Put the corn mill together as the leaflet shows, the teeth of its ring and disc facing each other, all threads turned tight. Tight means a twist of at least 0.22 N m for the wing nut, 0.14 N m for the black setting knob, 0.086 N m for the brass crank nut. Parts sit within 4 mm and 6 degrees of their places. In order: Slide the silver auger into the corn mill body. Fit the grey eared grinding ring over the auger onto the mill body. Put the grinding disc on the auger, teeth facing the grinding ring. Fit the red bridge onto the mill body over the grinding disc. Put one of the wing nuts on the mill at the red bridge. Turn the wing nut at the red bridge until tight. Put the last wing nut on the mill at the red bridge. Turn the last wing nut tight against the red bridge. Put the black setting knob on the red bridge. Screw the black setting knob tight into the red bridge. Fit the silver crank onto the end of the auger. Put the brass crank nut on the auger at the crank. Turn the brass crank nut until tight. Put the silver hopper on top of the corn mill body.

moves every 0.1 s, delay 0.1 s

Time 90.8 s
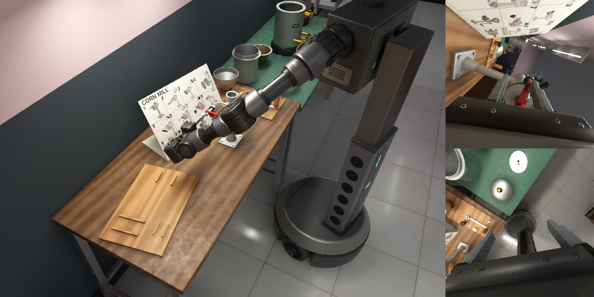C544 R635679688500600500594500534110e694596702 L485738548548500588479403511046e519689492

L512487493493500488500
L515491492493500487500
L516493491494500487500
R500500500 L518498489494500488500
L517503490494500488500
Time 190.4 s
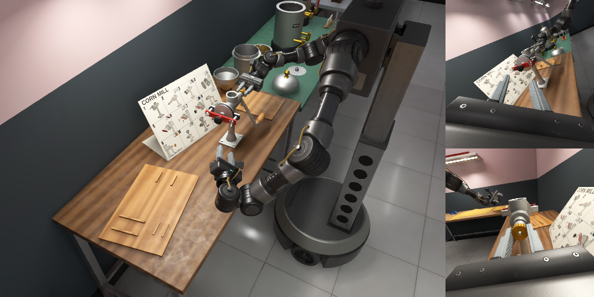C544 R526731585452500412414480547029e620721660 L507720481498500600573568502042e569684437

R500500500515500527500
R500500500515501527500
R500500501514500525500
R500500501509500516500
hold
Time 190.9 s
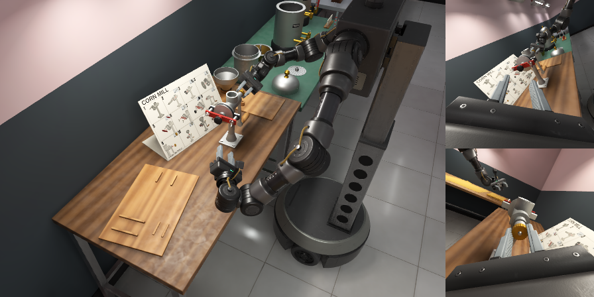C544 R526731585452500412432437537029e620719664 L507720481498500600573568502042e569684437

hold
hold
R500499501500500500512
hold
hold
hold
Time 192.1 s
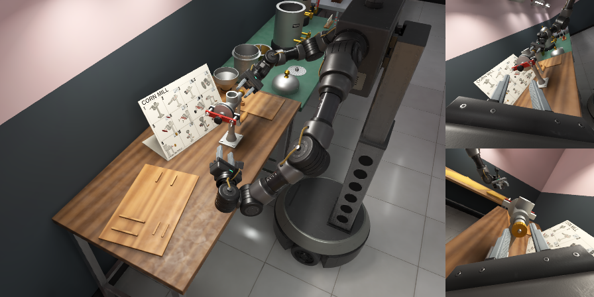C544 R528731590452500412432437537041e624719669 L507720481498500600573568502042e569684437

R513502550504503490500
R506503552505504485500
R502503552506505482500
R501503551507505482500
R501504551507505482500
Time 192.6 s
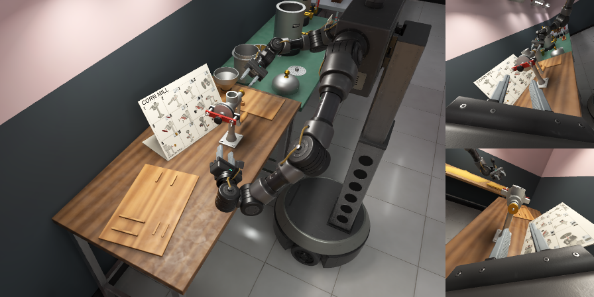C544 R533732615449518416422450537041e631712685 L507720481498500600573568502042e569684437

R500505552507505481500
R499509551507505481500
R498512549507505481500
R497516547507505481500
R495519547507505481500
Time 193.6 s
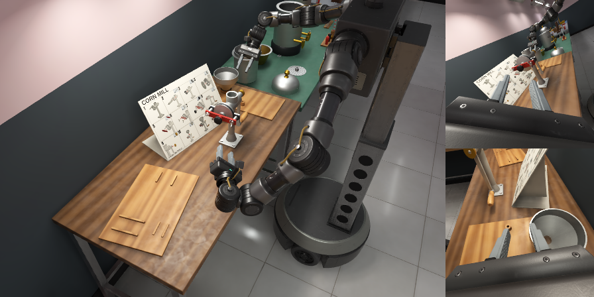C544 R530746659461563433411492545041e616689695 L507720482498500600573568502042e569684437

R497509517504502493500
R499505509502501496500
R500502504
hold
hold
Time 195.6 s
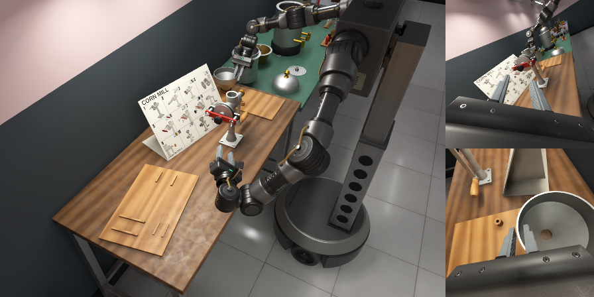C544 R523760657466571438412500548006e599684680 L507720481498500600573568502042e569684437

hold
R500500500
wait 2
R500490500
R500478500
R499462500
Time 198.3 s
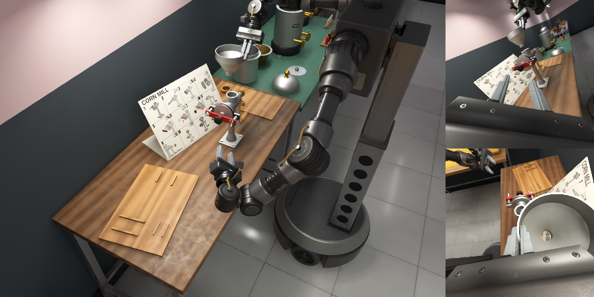C544 R528691585472571435409501541005e586660671 L507720482498500600573568502042e569684437

R505496444
R504497449500499501500
R503499457
R502503471
R502506484
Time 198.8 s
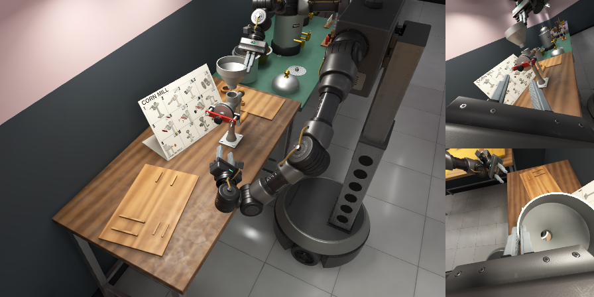C544 R530690560472571435408501540005e579659654 L507720481498500600573568502042e569684437

R501506495
R501502500
hold
R501498500500499502500
hold
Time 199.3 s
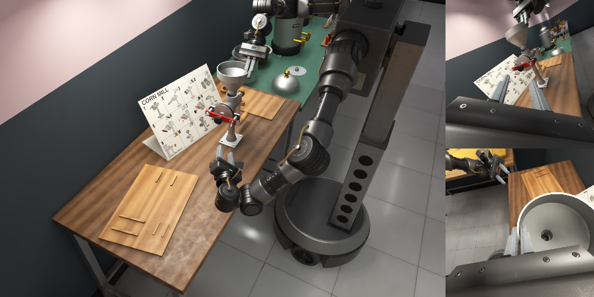C544 R530692557472571435408501540005e579660653 L507720482498500600573568502042e569684437

hold
hold
hold
R499499501502500500500
R498499500504501499500
R498499499505500499500
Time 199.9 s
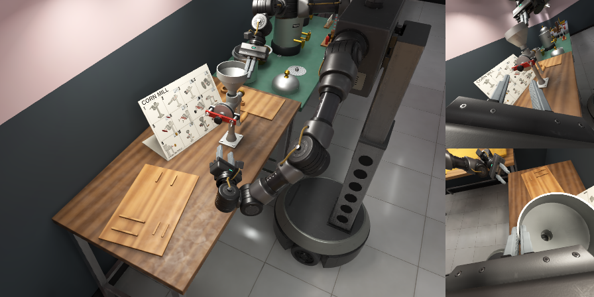C544 R529692557473572436408500540005e578659652 L507720482498500600573568502042e569684437

R498499498504500500500
R499499500502500500500
hold
hold
hold
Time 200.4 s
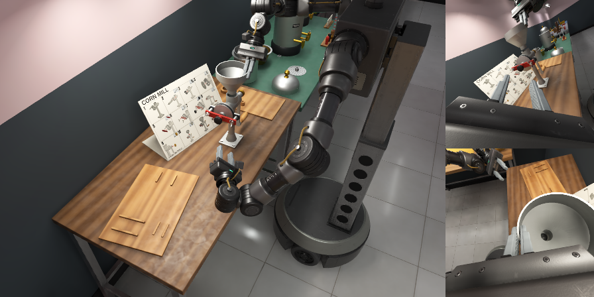C544 R529693557474575439408501540005e578656649 L507720481498500600573568502042e569684437

hold
hold
R500500500
R500502500
R501504501
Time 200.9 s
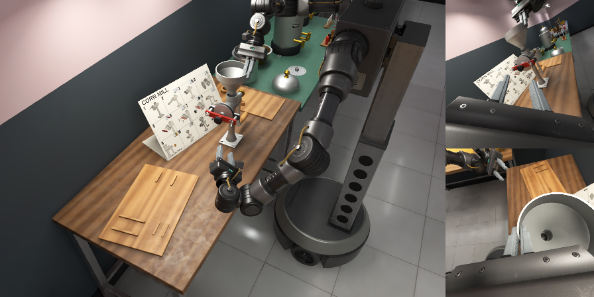C544 R529693557474575439408501540005e578657649 L507720481498500600573568502042e569684437

R501505501
R501506501
R501506501
R501505501
R500504501
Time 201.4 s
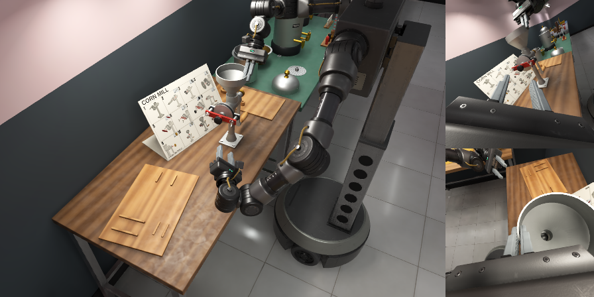C544 R529696557474575439408500540005e578659650 L507720481498500600573568502042e569684437

R500504500
R501505500
R501505500
R501505501
R500505501
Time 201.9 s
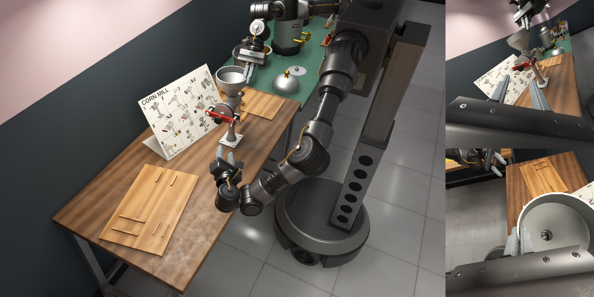C544 R529699557474575439408501540005e578661650 L507720481498500600573568502042e569684437

R500504501
R500502501
R501501501
hold
hold
R500499501500500501500
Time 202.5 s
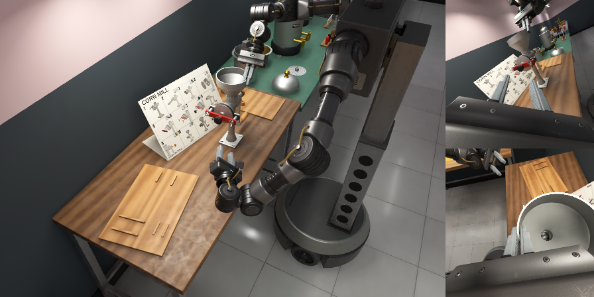C544 R529700557473574439408500540005e578662650 L507720481498500600573568502042e569684437

hold
hold
hold
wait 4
R500500500500500500525
hold
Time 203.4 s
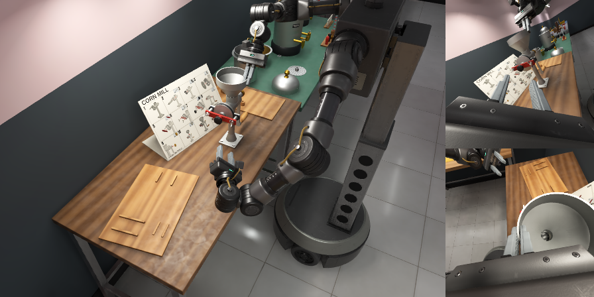C544 R529700557473574438408500540006e578662650 L507720481498500600573568502042e569684437

hold
R501500501
hold
hold
hold
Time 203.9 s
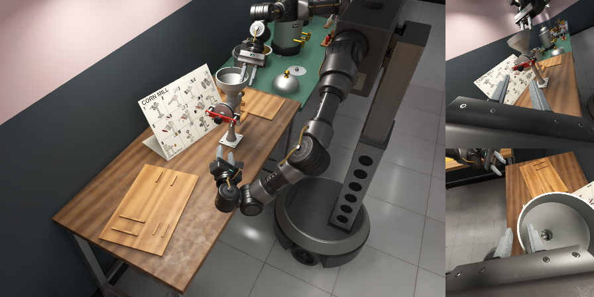C544 R529700557473574439408500539030e579662650 L507720481498500600573568502042e569684437

R503493507500500499500
R506484514
R511475526
R516470533e507478533
R519472538e510474539
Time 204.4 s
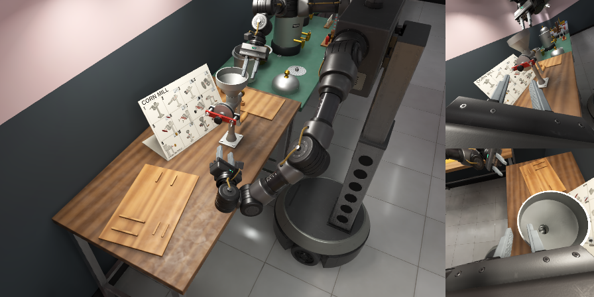C544 R533692566474574439408500540030e580658659 L507720481498500600573568502042e569684437

R519477536
R515484529
R510489520
R505494509
R502498503
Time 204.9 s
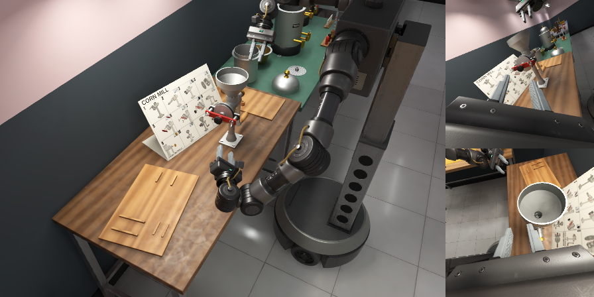C544 R539684578474574439408500540030e585652671 L507720482498500600573568502042e569684437

hold
hold
hold
hold
hold
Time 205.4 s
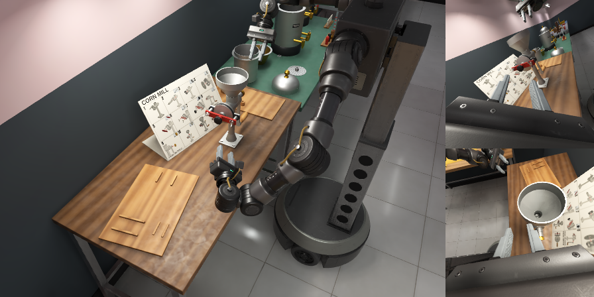C544 R539684578474574439408500540030e585652671 L507720482498500600573568502042e569684437

hold
hold
hold
hold
hold
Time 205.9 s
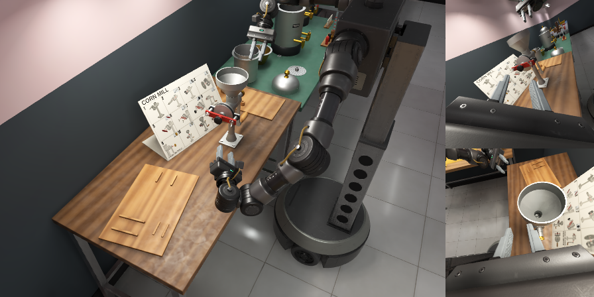C544 R539684578474574439408500540030e585652671 L507720481498500600573568502042e569684437

done
